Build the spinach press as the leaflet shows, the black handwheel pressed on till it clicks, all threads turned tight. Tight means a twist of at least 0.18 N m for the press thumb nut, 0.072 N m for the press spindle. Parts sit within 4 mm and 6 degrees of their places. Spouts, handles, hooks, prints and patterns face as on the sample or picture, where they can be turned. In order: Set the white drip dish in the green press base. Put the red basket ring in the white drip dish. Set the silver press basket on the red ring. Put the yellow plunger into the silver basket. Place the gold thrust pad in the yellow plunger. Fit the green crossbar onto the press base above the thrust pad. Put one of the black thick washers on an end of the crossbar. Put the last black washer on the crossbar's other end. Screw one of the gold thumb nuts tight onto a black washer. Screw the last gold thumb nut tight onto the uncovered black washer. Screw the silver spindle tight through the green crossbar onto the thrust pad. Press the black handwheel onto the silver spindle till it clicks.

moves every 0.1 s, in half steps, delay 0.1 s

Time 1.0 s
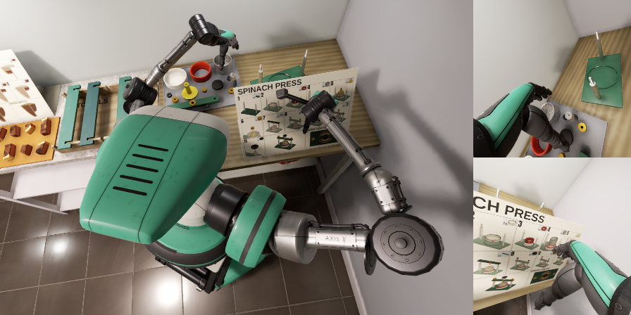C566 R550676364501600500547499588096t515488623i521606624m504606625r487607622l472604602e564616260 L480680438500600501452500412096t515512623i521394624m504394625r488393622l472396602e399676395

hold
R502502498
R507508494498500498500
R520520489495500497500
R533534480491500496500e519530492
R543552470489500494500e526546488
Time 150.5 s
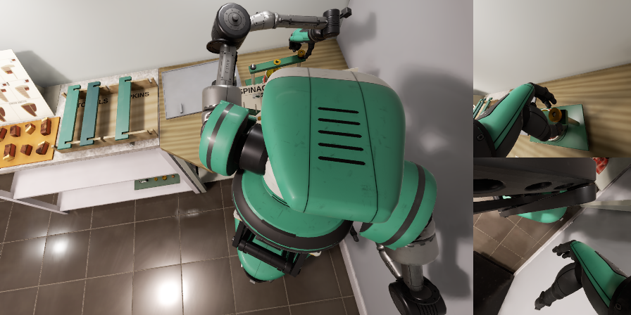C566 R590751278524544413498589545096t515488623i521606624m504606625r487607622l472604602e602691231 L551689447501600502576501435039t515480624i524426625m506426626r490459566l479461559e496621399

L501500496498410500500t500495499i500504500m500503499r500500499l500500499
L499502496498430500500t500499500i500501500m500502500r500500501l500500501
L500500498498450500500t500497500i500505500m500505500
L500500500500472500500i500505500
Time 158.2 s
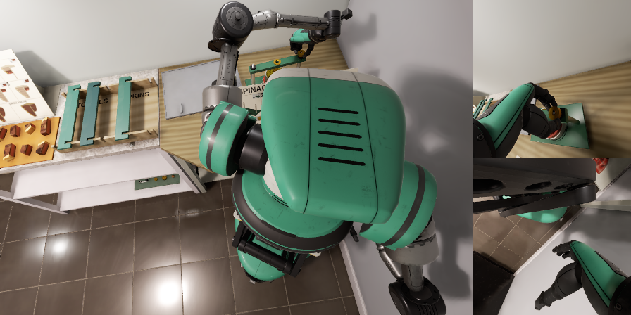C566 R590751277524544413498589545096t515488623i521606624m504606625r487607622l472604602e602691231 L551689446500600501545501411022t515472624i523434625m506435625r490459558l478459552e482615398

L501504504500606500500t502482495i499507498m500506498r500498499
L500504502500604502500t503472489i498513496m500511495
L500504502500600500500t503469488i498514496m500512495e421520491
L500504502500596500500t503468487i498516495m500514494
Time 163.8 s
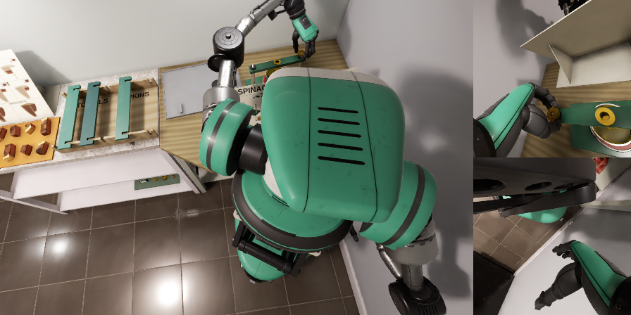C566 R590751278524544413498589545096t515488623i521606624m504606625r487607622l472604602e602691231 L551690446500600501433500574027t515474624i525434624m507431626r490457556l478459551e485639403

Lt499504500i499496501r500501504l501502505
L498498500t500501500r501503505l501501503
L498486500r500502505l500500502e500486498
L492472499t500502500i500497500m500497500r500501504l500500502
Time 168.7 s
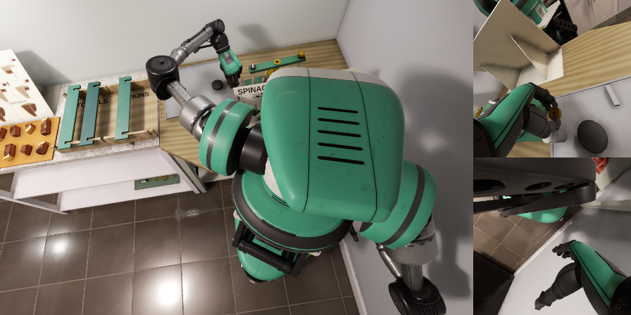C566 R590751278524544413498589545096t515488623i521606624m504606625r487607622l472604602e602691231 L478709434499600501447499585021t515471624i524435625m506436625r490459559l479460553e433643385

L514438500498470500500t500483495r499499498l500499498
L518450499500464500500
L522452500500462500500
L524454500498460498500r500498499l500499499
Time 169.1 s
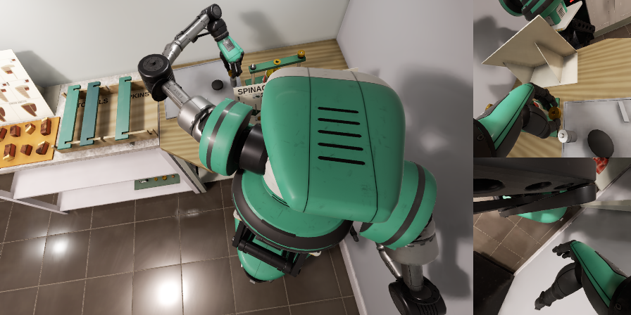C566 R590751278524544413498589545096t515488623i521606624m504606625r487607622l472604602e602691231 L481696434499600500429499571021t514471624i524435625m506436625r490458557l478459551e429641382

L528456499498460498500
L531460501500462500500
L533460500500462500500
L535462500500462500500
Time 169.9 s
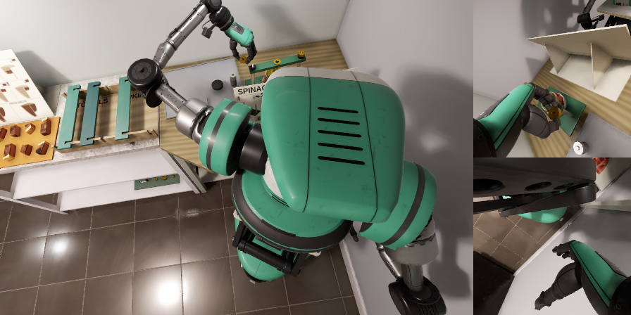C566 R590751278524544413498589545096t515488623i521606624m504606625r487607622l472604602e602691231 L496680435500600499402500522021t514471624i524435625m506436625r490457556l478458551e425640377

L541496501500464498500
L526512499502476498500
L510522498503486495500
L502518500504478497500
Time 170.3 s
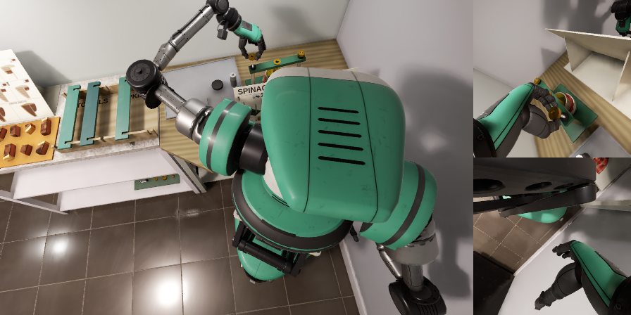C566 R590751278524544413498589545096t515488623i521606624m504606625r487607622l472604602e602691231 L503680435501600500400501501021t514471624i524435625m506436625r490457556l478458551e424640376

L500510500502460498500
L500504500500444500500
L500502500498432500500
L500502500498424500500t502482495
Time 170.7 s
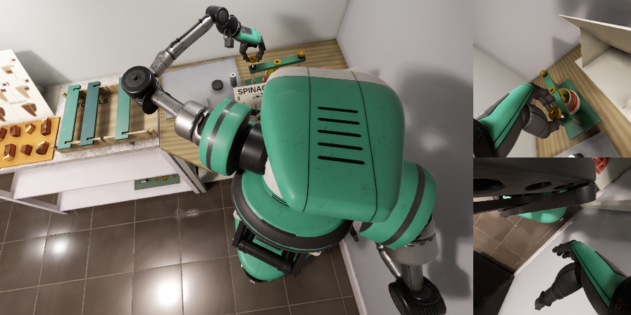C566 R590751278524544413498589545096t515488623i521606624m504606625r487607622l472604602e602691231 L503682435501600501405502470021t514471624i524435625m506436625r490457556l478458551e419642370

L500502500500420498500
L500500500500416498500
L498500502500412498500
L500502502500410500500
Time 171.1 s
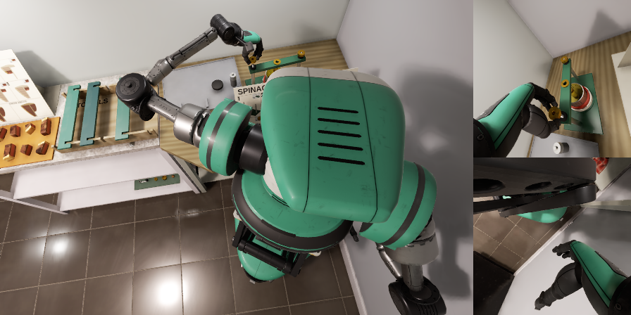C566 R590751278524544413498589545096t515488623i521606624m504606625r487607622l472604602e602691231 L503683435502600501437502422021t514471624i524435625m506436625r490457556l478458551e418642367

L500502502498408500500t502483495
Re502500500 L500502502498404498500e536484553
L500500502498400498500
L500498502498396500500
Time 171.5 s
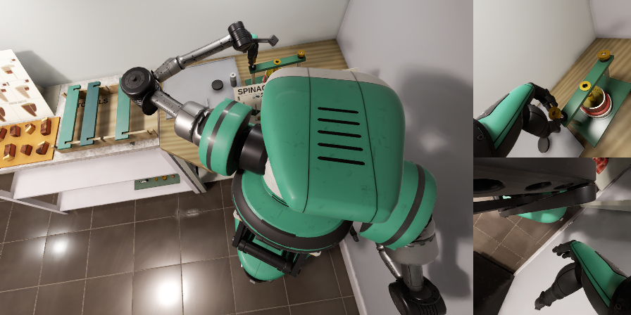C566 R590751278524544413498589545096t515488623i521606624m504606625r487607622l472604602e602691231 L503683435503600501499501400021t515471624i524435625m506436625r490457556l478458551e424639376

L502502498496394501500
L502502500498394500500t502484495i498508498
L502502500496394501500e584480563
L502502498496398501500e580468551
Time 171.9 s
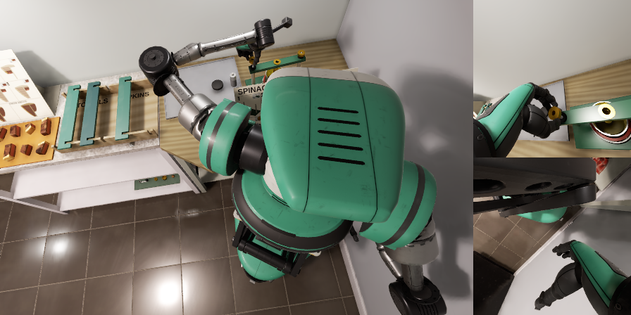C566 R590751278524544413498589545096t515488623i521606624m504606625r487607622l472604602e602691231 L503684435504600502568499427021t515471624i523434625m506436625r490457556l478458551e440636390

L502502498496402503500t501484495
L500500498496412501500
L500498500496424501500
L500500500498442500500
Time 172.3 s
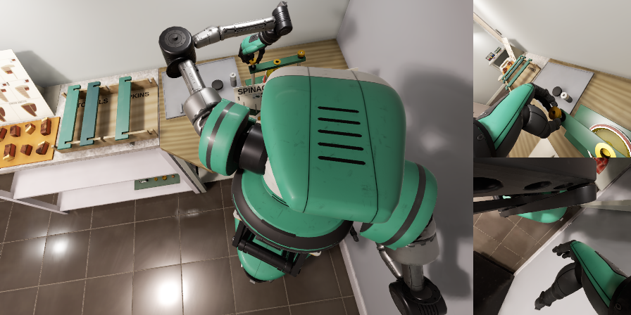C566 R590751278524544413498589545096t515488623i521606624m504606625r487607622l472604602e602691231 L503684435502600501599498486021t515471624i523434625m506436625r490457556l478458551e453626396

L500500500498458500500
L500500498498476500500
hold
L500500500
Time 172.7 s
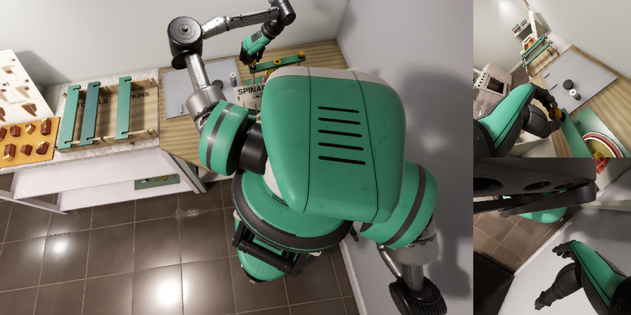C566 R590751278524544413498589545096t515488623i521606624m504606625r487607622l472604602e602691231 L503685435502600501599498513021t515471624i523434625m506436625r490457556l478458551e456624396

hold
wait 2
L500502500t500483495
L500506498e504494499
L500508498498502502500e508488499
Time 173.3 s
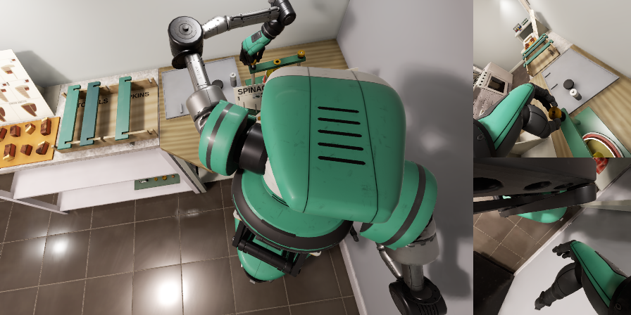C566 R590751278524544413498589545096t515488623i521606624m504606625r487607622l472604602e602691231 L503685435502600501599498512021t515471624i523434625m506436625r490457556l478458551e456623396

L500510500e508488499
L500510502500500500500
L500512500
hold
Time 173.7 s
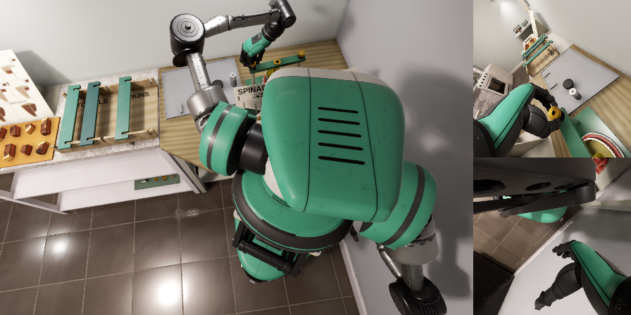C566 R590751278524544413498589545096t515488623i521606624m504606625r487607622l472604602e602691231 L503687435501600500599499512021t514471624i523434625m506436625r490457556l478458551e458622396

hold
L500502500
hold
L500502500500502500500t500485496i499507498m501508497
L500502500500514500500t500487496i499506498m501507497
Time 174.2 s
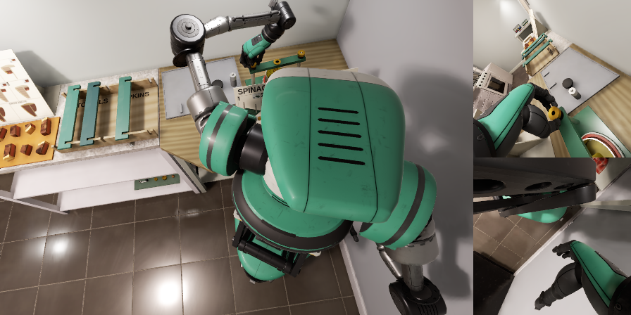C566 R590751278524544413498589545096t515488623i521606624m504606625r487607622l472604602e602691231 L503688435501600500599499511021t514471624i523435625m506436625r490457556l478458551e458622396

L500502500500530500500t500488497
L500502500500552500500i499505499m500506498
L500502500502572500500t500489497
L500502498502590500500e447498475
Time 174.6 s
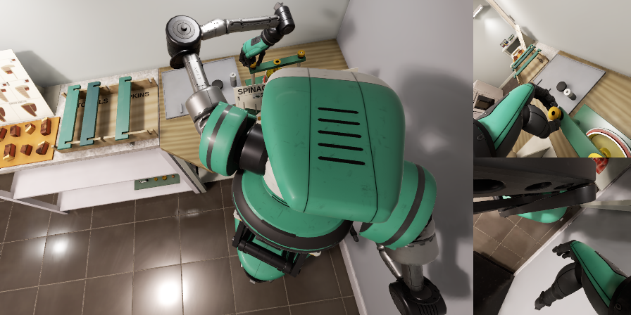C566 R590751278524544413498589545096t515488623i521606624m504606625r487607622l472604602e602691231 L503688435501600500597499477022t514472624i523435625m506435625r490457556l478458551e453622394

L498502498500600500500
L498502498500604500500
L500504498500606500500i500504499
L500504498502606502500
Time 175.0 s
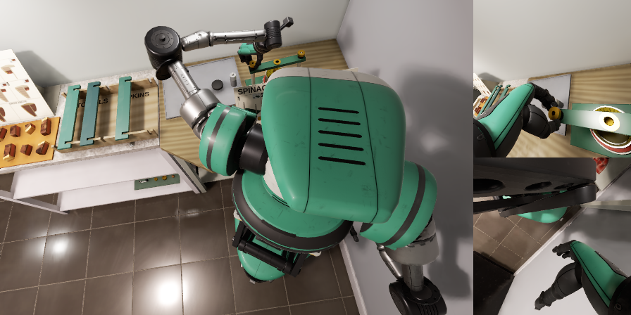C566 R590751278524544413498589545096t515488623i521606624m504606625r487607622l472604602e602691231 L503688434501600500556499417022t514472624i523435625m506435625r490457556l478458551e437626386

L498502498502606500500
L498502498500604500500
L498504498500600500500t501490498m500505498
L498504498502594500500
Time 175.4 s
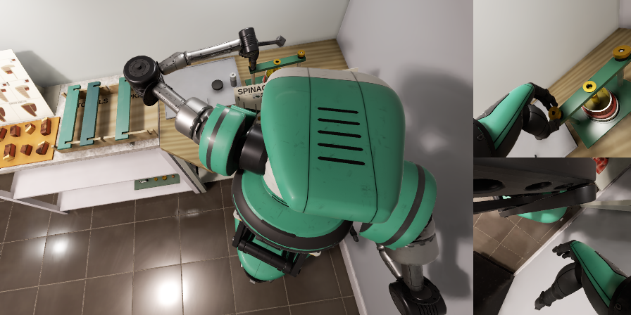C566 R590751278524544413498589545096t515488623i521606624m504606625r487607622l472604602e602691231 L503688434501600500486500401022t514472624i524434625m506435625r490457556l478458551e422639373

L498502498500590500500
L498504498500586500500
L498504500500584500500
L498504500500582498500
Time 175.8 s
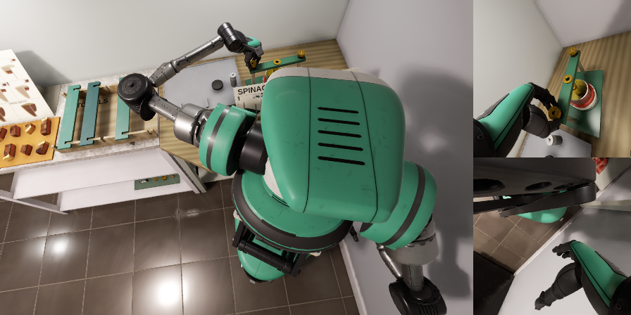C566 R590751278524544413498589545096t515488623i521606624m504606625r487607622l472604602e602691231 L503688434500600500431500428022t515471624i524434625m506434625r490457556l478458551e418643367

L498504500500582498500
L498504500500584500500
L498504500500588500500
L498504500498594500500
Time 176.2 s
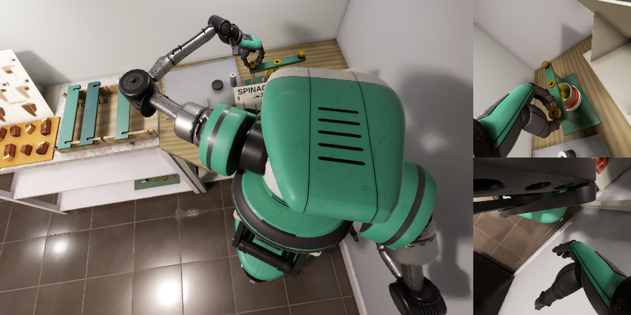C566 R590751278524544413498589545096t515488623i521606624m504606625r487607622l472604602e602691231 L502688435500600501402500479022t515471624i524434625m506434625r490457556l478458551e421640372

L498504500498598498500
L498504500500602498500t501492498i498506499m500507498e562464562
L498502500500604500500
L498502500500606500500
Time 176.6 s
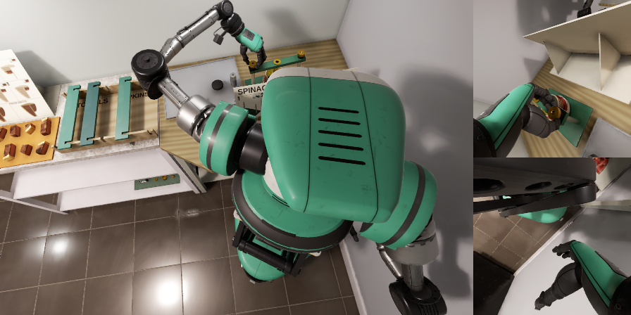C566 R590751278524544413498589545096t515488623i521606624m504606625r487607622l472604602e602691231 L502688435501600501413500549022t515471624i523433626m506434625r490457556l478458551e433633384

L498504500500606500500e583482559
L498502500500596500500
L498502500500580502500
L498502500500560502500
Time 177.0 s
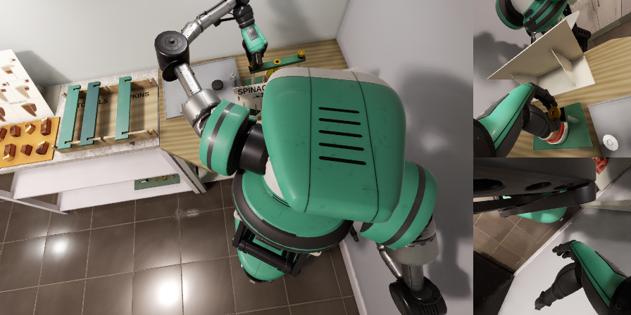C566 R590751278524544413498589545096t515488623i521606624m504606625r487607622l472604602e602691231 L502688435501600501462500593022t514471624i523434626m506435625r490457556l478458551e447631394

L498502500500540502500t501493498i500504498m500505498e531492513
L498502500498522500500t500497500i500501500m500502500
L498500500t500501500i500499500m500499500
Li500498500m500498500
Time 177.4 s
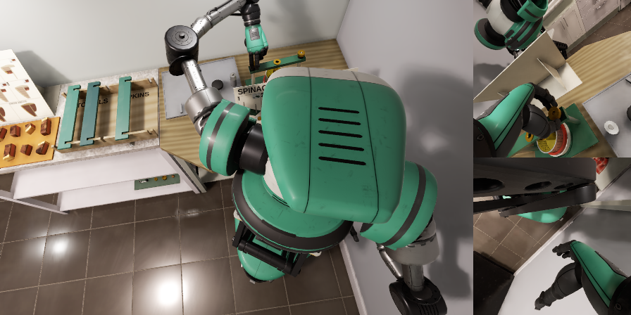C566 R590751277524544413498589545096t515488623i521606624m504606625r487607622l472604602e602691231 L502688435501600500481500598023t514472624i523434625m506434625r490457556l478458551e451630396

Lt500501500i500498500m500497500
L498500500t500502500i500497500m500497500
Lt500506500i500494500m500494500r500501501l500501501
Lt501507500i500493500m500493500r500501502
Li500495500m500495500r500502506l501502505
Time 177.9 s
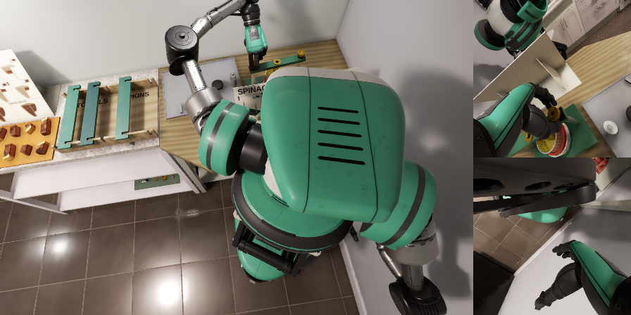C566 R590751278524544413498589545096t515488623i521606624m504606625r487607622l472604602e602691231 L502688435501600500481501598036t514478624i523427625m506427626r490458557l478459551e452630396

Lr500501504l501501504
L500500500502496500500r500501507l501501506
L502500500500484500500t500501500r500501505
L504498499500468500500r500502503l500501504
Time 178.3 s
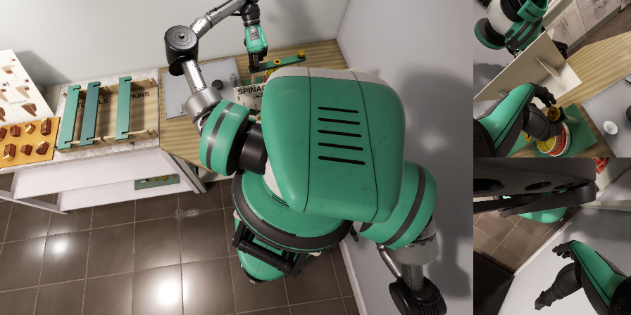C566 R590751278524544413498589545096t515488623i521606624m504606625r487607622l472604602e602691231 L502688435501600500476500597041t515481624i523425625m506425626r490459564l479460558e451630396

L502500498500446500500r500500502l500500502
L500500498500426500500r500500501l500500501e446502471
L498500498500410500500
L500498498500400500500
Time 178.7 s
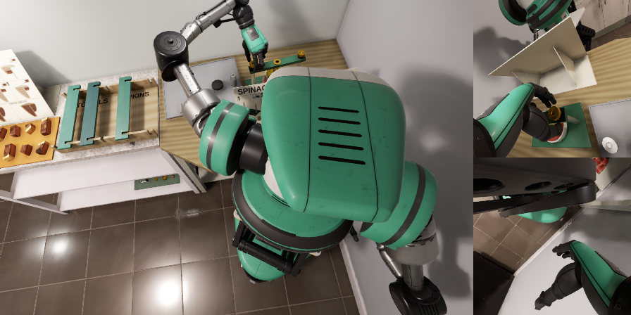C566 R590751278524544413498589545096t515488623i521606624m504606625r487607622l472604602e602691231 L503689435500600501433500574041t515481624i523425625m506425626r490460566l478461559e440631390

L500498498500396498500
L500500500500396498500
L500500500500398500500
L500498500500402500500
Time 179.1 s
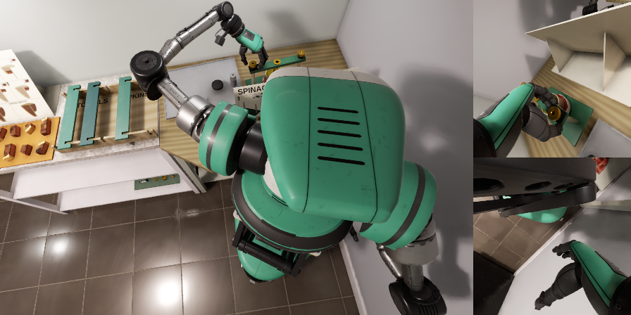C566 R590751278524544413498589545096t515488623i521606624m504606625r487607622l472604602e602691231 L503689435500600500402500517041t515481624i523425625m506425626r490460566l478461559e428635380

L502498498500406498500
L502500498500412498500
L502498500500416500500
L500500500500418500500
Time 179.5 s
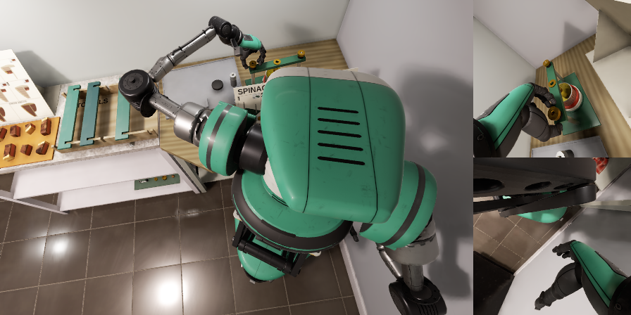C566 R590751278524544413498589545096t515488623i521606624m504606625r487607622l472604602e602691231 L503688434501600500415500447041t515481624i523425625m506425626r490460566l478461559e418642368

L500500500500418500500
L500500500500418500500
L500498502500416500500
L500498502500412500500
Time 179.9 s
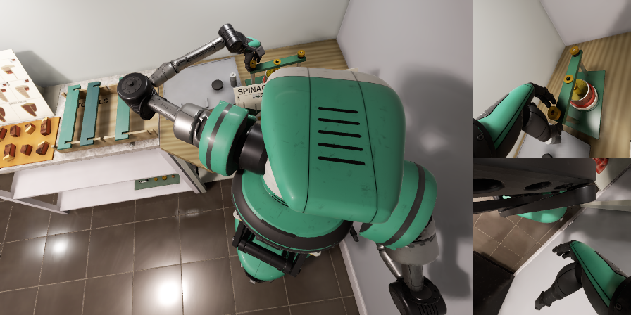C566 R590751278524544413498589545096t515488623i521606624m504606625r487607622l472604602e602691231 L503688434501600500459500409041t515481624i523425625m506425626r490460566l478461559e419642369

Re500502500 L500500502500406500500e537462550
L500500500500402500500
L498498502500398500500
L500500500498396500500
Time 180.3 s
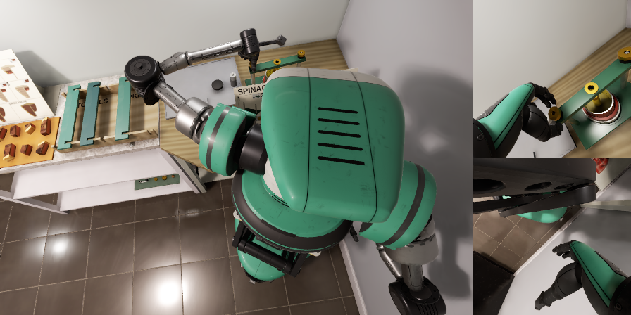C566 R590751278524544413498589545096t515488623i521606624m504606625r487607622l472604602e602691231 L503688434502600500527500404041t515481624i523425625m506425626r490460566l478461559e428634380

L500500500498394502500e589448566
L500500500498394502500t500497500i500503500m500503500
L500498502498394500500t500496500i500502500
L500500500496396501500t501492499i500504499m500504499r500500498l501500498e576488540
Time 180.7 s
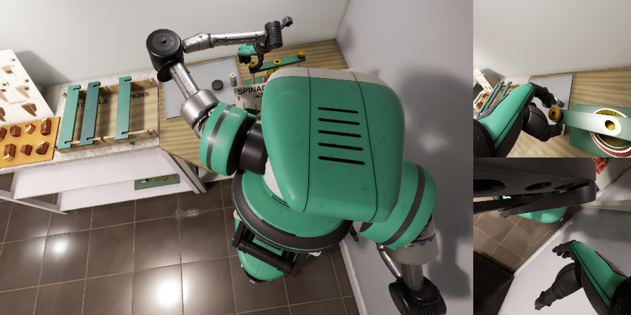C566 R590751278524544413498589545096t515488623i521606624m504606625r487607622l472604602e602691231 L503688435502600501586499449037t515479624i523427625m506427626r490460566l478461559e445626392

L500500500496408501500t500499500i500501500m500501500r499500500l501500500e566480527
L500500500498422500500t500496499i500503499m500503499r500500499l500500499
L500498500498444500500t499500500i500501500m500502500r500500501l500500501e532492511
L498500498498464500500t500498500i500504500m500505500e521488504
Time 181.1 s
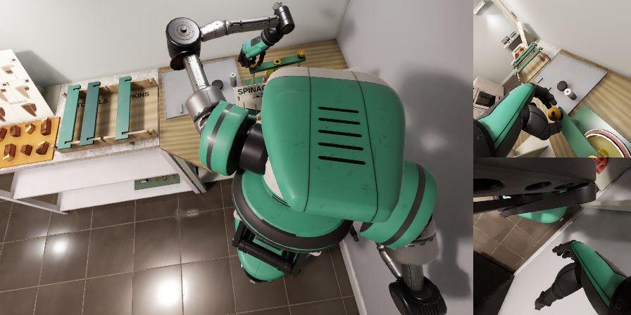C566 R590751278524544413498589545096t515488623i521606624m504606625r487607622l472604602e602691231 L503689435501600500600499504030t515475624i523430625m506430625r490460565l479461559e456624396

L498500500500482500500t500503501
L500498500m500503500
Lt500499500i500499500m500501500
Lt500493499i500501500m500502499r500500499l500500499
Lt500499500i500499500m500500501l501500500
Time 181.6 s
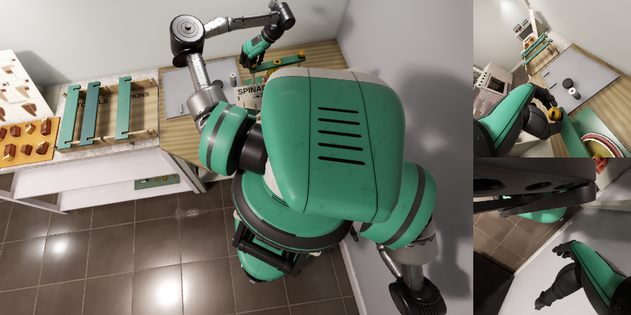C566 R590751278524544413498589545096t515488623i521606624m504606625r487607622l472604602e602691231 L503688435501600501599499512029t515476624i523432625m506434625r490460566l479461559e457623396

Lt500499500m500499500r500500501l500500501
L500500500500502500500t501496500i500501500m500502500r500499500l501500500
L500500500500516500500t501494499m500503499r500500497l500500498
L500500500500532500500r500500497
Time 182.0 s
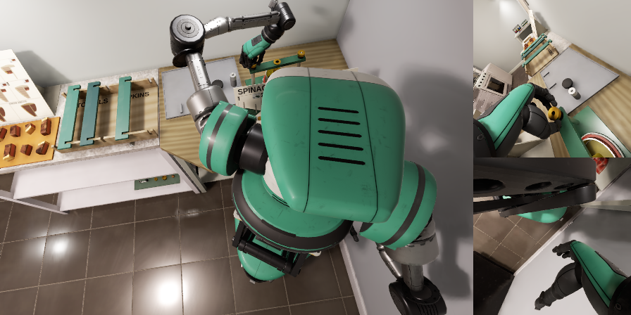C566 R590751278524544413498589545096t515488623i521606624m504606625r487607622l472604602e602691231 L503688435501600500600499507025t515474624i523433625m506434625r490460565l479461559e457623396

L500500500500554500500t500495499i500502500m500503499r500500497l500500497
L498500500500572500500r500500497e462494482
L498500500502590500500l500499498
L498500500502600500500t499494499m500503499r500499498l500499498
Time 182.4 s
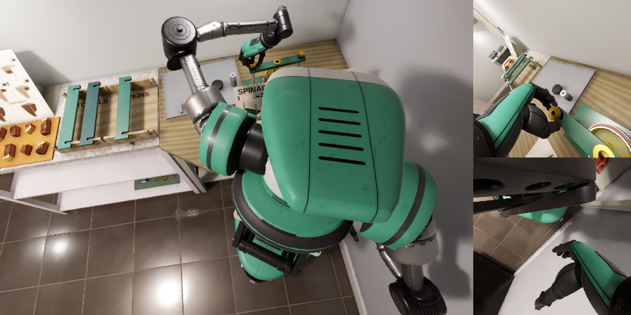C566 R590751278524544413498589545096t515488623i521606624m504606625r487607622l472604602e602691231 L503689435501600500591499458024t516474624i523434625m506435625r490460561l479460556e449622393

L500500500502604502500t499493498i500502499m500504499r500499498l501499498e422522459
L500500500500604502500t499492498r500499497l501499498
L500500500500604500500t500491498i500503499l500499498
L500500500500604500500t500490497i500504499m500506498r500499498l500500498
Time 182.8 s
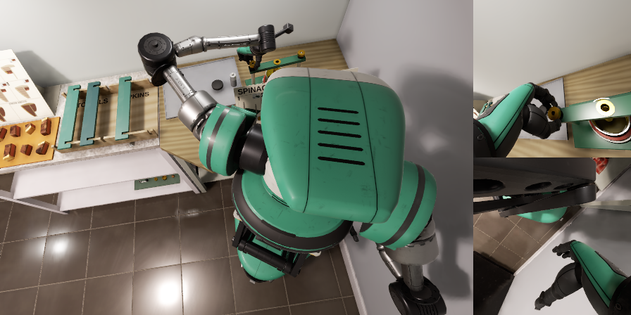C566 R590751278524544413498589545096t515488623i521606624m504606625r487607622l472604602e602691231 L503689434501600500546499411024t515473624i524434625m506435625r490459559l479459553e436626386

L500500500502602500500t500489497r499499498l500499498
L500500500502598500500
L500500500500592500500r500499499
L500500500500588500500
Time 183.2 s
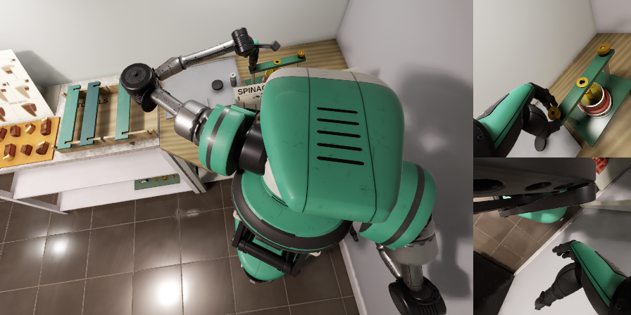C566 R590751278524544413498589545096t515488623i521606624m504606625r487607622l472604602e602691231 L503689434501600500468500405023t515472624i524434625m506435625r490458557l478458551e420641370

L500500500500586500500
L500500500500584500500
L500500500500582500500
L500500500502582500500
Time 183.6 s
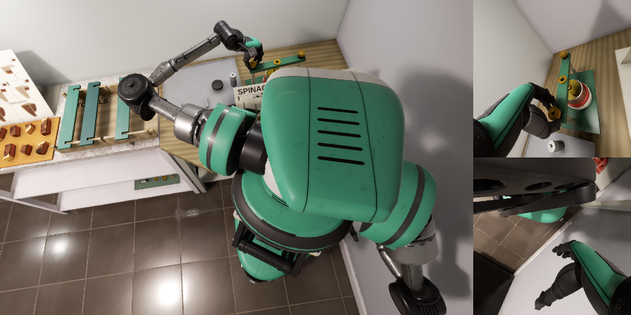C566 R590751278524544413498589545096t515488623i521606624m504606625r487607622l472604602e602691231 L503689435501600500420500440023t515472624i524434625m506435625r490457556l478458551e418643368

L502500500502584500500
L502500500500586500500
L500500500500592500500
L500500500500598498500
